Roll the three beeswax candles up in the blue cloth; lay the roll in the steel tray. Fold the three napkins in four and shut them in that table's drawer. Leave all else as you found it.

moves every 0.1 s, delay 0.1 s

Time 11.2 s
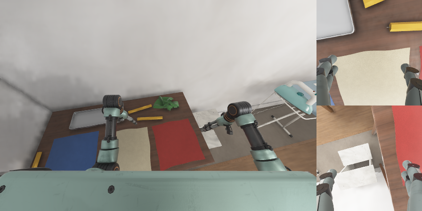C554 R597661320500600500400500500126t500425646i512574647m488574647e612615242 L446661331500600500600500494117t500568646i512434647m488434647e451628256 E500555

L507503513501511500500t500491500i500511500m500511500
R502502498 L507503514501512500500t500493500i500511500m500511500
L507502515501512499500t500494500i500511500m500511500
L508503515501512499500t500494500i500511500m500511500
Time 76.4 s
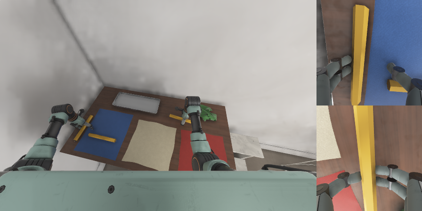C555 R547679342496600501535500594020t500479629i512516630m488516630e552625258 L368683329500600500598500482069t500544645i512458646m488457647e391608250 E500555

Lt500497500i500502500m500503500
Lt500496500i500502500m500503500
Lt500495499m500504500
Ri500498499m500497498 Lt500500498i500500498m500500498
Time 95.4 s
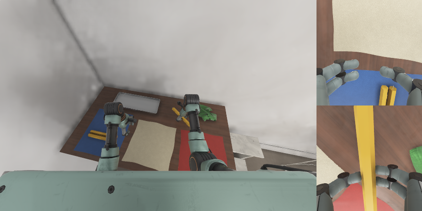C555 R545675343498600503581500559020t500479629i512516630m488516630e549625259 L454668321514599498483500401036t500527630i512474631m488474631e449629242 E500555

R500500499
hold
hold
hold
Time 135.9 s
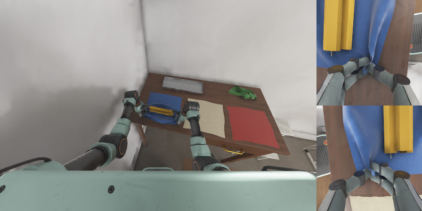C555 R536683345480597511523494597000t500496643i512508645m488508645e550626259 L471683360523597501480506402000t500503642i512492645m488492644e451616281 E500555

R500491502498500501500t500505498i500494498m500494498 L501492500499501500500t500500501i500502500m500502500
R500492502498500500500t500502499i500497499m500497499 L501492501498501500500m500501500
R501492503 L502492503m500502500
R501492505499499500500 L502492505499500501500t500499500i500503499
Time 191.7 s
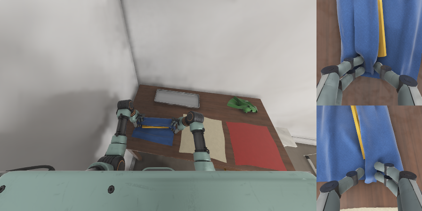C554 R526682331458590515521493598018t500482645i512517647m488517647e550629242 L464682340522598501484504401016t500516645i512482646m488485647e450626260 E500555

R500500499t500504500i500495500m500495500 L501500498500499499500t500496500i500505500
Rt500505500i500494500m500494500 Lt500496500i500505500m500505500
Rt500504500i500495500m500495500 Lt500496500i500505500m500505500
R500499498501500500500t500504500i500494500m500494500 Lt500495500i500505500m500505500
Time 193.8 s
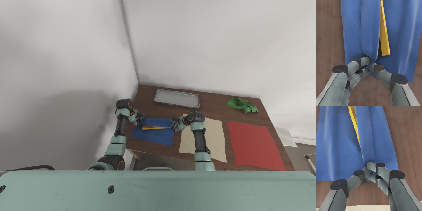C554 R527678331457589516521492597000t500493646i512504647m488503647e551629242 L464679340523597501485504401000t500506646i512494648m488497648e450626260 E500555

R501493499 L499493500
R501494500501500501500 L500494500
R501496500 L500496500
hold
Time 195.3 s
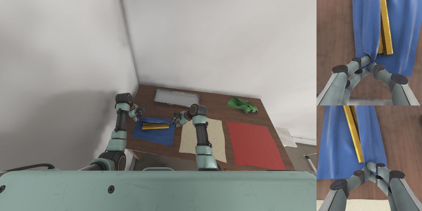C555 R528670337456589513519495598000t500493646i512504647m488503647e553628251 L465670346523597501484505401000t500506646i512494648m488497648e451624266 E500555

R501491512499500496500 L502491511
R501492513499500496500 L502492512500500501500
R502492514499500495500 L502492514
R502493515499500495500 L503494515501500502500
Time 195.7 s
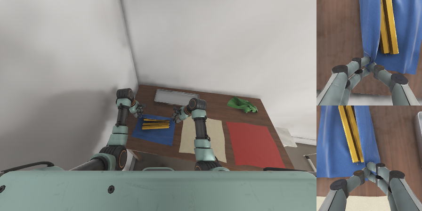C554 R529666343461592511519496598000t500493646i512504647m488503647e551627258 L466666352521598502484505401000t500506646i512494648m488497648e452621272 E500555

R502496515500500496500 L503496515501500502500
R503498515500500496500 L504498515
R503500516499500495500 L503500515501500501500
R502502516499500495500 L503502516501500502500
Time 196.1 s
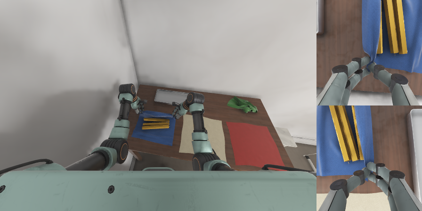C555 R530666351468594510518496598000t500493646i512504648m488503647e550624266 L468666359519598503484506402000t500506646i512494648m488497648e453617278 E500555

R502504516500500495500 L503504516
R502505516500500495500 L503505516501500502500
R502505515500500496500 L503505515
R502507515500500496500 L503506515501500501500
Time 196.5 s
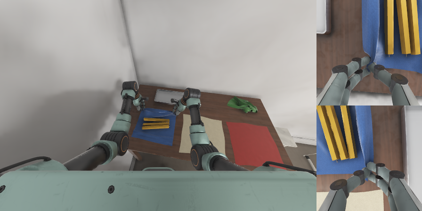C555 R531668357474596509518495598000t500493646i512504648m488503647e549621273 L469668365516599503483506402000t500506646i512494648m488497648e454613285 E500555

R503508516501501496500 L502507516
R503509516501501497500 L502509516502499500500
R503510515501500497500 L503510515503499500500
R502510512502500497500 L503510512
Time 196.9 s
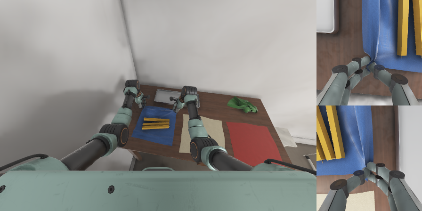C555 R532673365479597510518494598000t500493646i512504648m488503647e549617279 L470673374516599505484508402000t500506646i512494648m488497648e453607291 E500555

R501510507502500497500 L502510508502500501500
R500509502 L500510502
R500509498 L500509498
R500509496 L499508496
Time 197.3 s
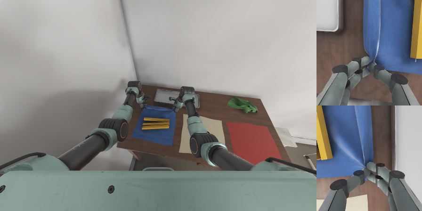C555 R533678367482598511518492598000t500493646i512504648m488502647e548616281 L471678376515599507484509402000t500506646i512494648m488497648e453605294 E500555

R499509496 L499508495
R499508496 L499508495
R500506496 L499506496
R500502498 L500502497
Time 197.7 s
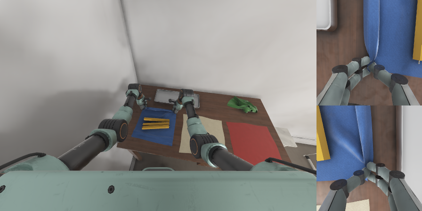C555 R532682366482598511518492598000t500493646i512504648m488502647e549617280 L470682375515599507484509402000t500506646i512494648m488497648e452606293 E500555

R500500499
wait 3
Rt500514492i500489494m500490494 Lt500486492i500511494m500511494
Rt500501497i500502498m500503498 Lt500499496i500499497m500498497
Rt500488499i500514499m500515499 Lt500512499i500488499m500486499
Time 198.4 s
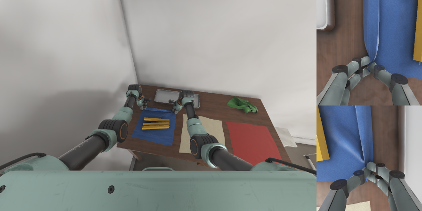C555 R532682366482598511518492598000t500493646i512504647m488503646e549617280 L471682375515599507484509402000t500507646i512494647m488497647e452606293 E500555

Rt500485500i500517500m500518500 Lt500515500i500486500m500483500
Rt500485501i500516501m500516501 Lt500516501i500486501m500483501
Rt500493500i500508500m500508500 Lt500507500i500493500m500492500
Rt500498500i500502500m500503500 Lt500502500m500497500
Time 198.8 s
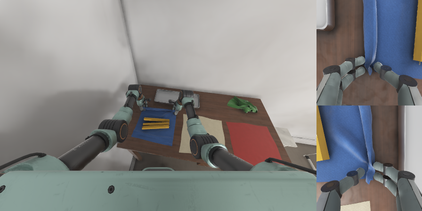C555 R532682366482598511518492598025t500478645i512521647m488520647e549617280 L471682375515599507484509402026t500522645i512480647m488479647e452606293 E500555

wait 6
Rt500498500i500502500m500502500 Lt500502500i500498500m500498500
R500497498t500490500i500511500m500510500 L500497499t500511500i500490500m500490500
R500495498t500488500i500512500m500512500 L500495498t500512500i500488500m500488500
R500492498i500510500 L499492498
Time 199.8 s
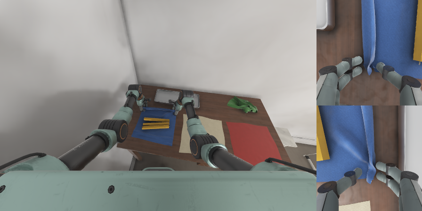C555 R532682366482598511518492598036t500473646i512526647m488526646e548617279 L471682375515599507484509402036t500528646i512474646m488474647e453606293 E500555

R500490497 L499490497
R500488496 L499488496
R500487496 L500487496
R500488496 L500488497
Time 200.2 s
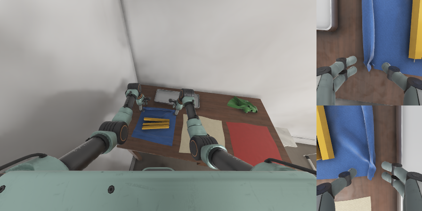C555 R532677365482598512518492598050t500466645i512533647m488533646e548618278 L470677374515599507484509402050t500534645i512467646m488467647e453608291 E500555

R500489495t500498500i500502500m500502500 L499489496t500502500i500498500m500498500
R500491493t500490500i500510500m500510500 L498491494t500510500i500490500m500490500
R499493491501501502500t500485500i500515500m500515500 L498493492500500499500t500515500i500485500m500485500
R499495488501501503500 L498495489500500498500
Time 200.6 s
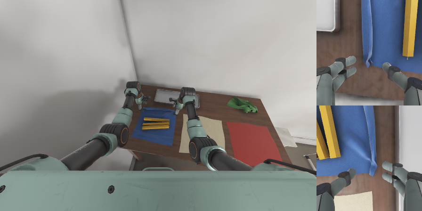C555 R532673362481597512519491598066t500458646i512541647m488541647e547619275 L470673372515599507484509402066t500542646i512459647m488459647e453610288 E500555

R500495485501500503500 L497495486500500498500i500493500
R499495482501500503500 L497495484500500498500
R499496480501500503500 L497496482500500498500
R498496481501500502500 L497496482500500498500
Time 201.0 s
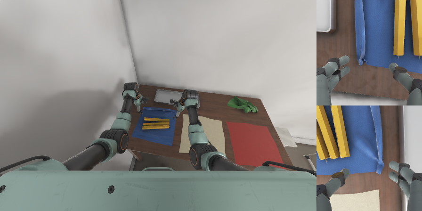C555 R532671356477596514519491598079t500451645i512548647m488548646e548623268 L469672366518598507485510402079t500549645i512452647m488452647e452615282 E500555

R498496481501500502500 L497496483
R499497484501500502500 L497497485500499499500
R499497486500500502500 L498497487
R500498491 L498498491500500499500
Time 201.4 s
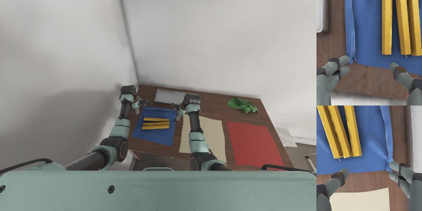C555 R531670349474595515520490598080t500451645i512548647m488548646e547625261 L467670360520598507486510402080t500549645i512452647m488452647e452619275 E500555

R500499496
hold
hold
hold
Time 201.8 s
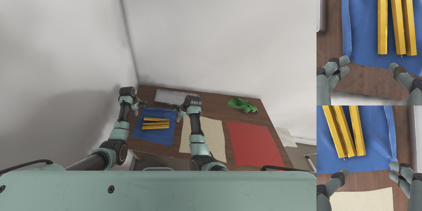C555 R531670348473595515520490598080t500451645i512548647m488548646e547626260 L467670358521598507485510402080t500549645i512452647m488452647e452620275 E500555

hold
B499500500
B493501501
B482503502
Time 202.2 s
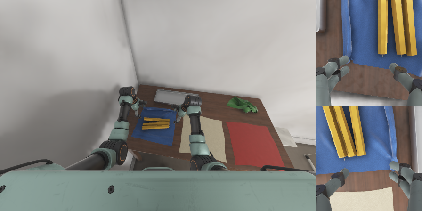C555 R531670347473595514520491598080t500451645i512548647m488548646e547625259 L467670358521598507485510402080t500549645i512452647m488452647e452620274 E500555

B470506503
B459507504
B450509506
B444510507
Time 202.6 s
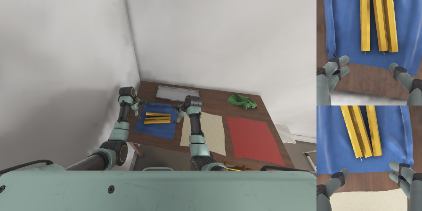C555 R531670347473595515520491598080t500451645i512548647m488548646e548626262 L467670358521598507485510402080t500549645i512452647m488452647e453620277 E500555

B441510506
B438510507
B437511507
B437511507
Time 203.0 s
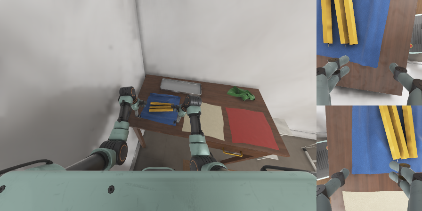C555 R531670347473595515520491598080t500451645i512548647m488548646e548625263 L467670358521598507485510402080t500549645i512452647m488452647e452620278 E500555

B441510506
B448509506
B454508505
B463506504
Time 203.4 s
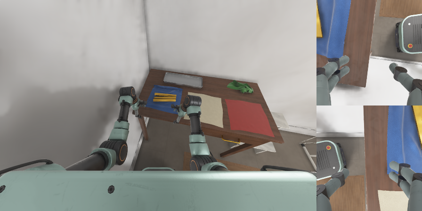C554 R531670348474595515520490598080t500451645i512548647m488548646e548625264 L467670359521598507485511402080t500549645i512452647m488452647e452620278 E500555

B474504503
B486503502
hold
hold
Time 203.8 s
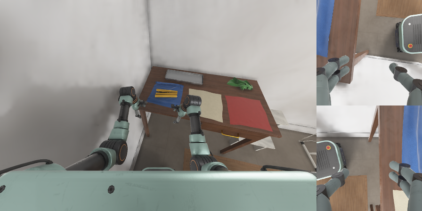C554 R531670349474595515520490598080t500451645i512548647m488548646e547626262 L467670359521598508485511402080t500549645i512452647m488452647e452620276 E500555

hold
hold
hold
hold
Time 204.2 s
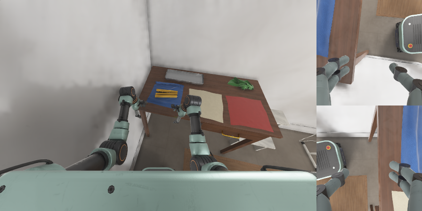C555 R531670347473595515520490598080t500451645i512548647m488548646e547626260 L467670358521598507485511402080t500549645i512452647m488452647e452620275 E500555

hold
hold
hold
hold
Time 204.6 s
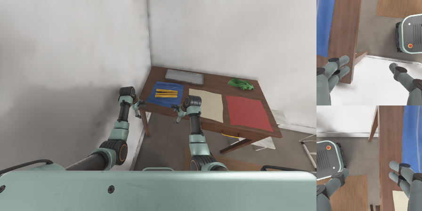C555 R531670348473595515520491598080t500451645i512548647m488548646e547625260 L467670358521598507485510402080t500549645i512452647m488452647e452620275 E500555

R501501501502500499500t500494500i500506500m500506500 L502501503502500500500t500506500i500494500m500494500
R503504504504500499500t500490500i500510500m500510500 L503503507503501499500t500515500i500485500m500485500
R504506507505501499500 L504505509504501499500t500515500i500485500
R504506509505501498500 L505506511505501499500
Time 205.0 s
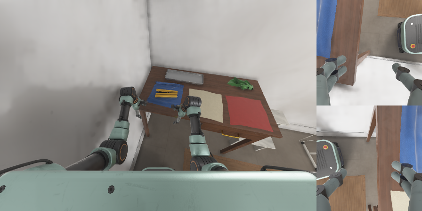C554 R532672350475595519520486597096t500443646i512556647m488556647e548626259 L468672362522597511485514402103t500561646i512440647m488440647e452619276 E500555

R504506509506501498500 L506507513506502499500
R505507510507501498500 L506507514506502499500t500501500i500499500
R505508510507500498500 L506507514506501499500m500499500
R505508510507500498500 L506508514506501499500
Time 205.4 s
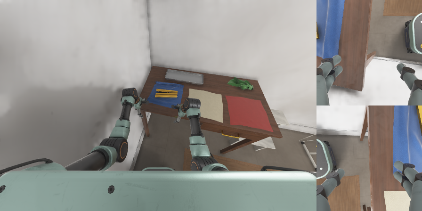C555 R534676356478593530520475595099t500441645i512557647m488557646e548626259 L471676369524595519482524404111t500565646i512437647m488437647e452618278 E500555

R505508510507501498500 L506508515506502499500
R505508510507501498500 L506507515506502499500
R505508510507501498500 L505507514506501499500
R505508509507501498500 L505507513506501499500
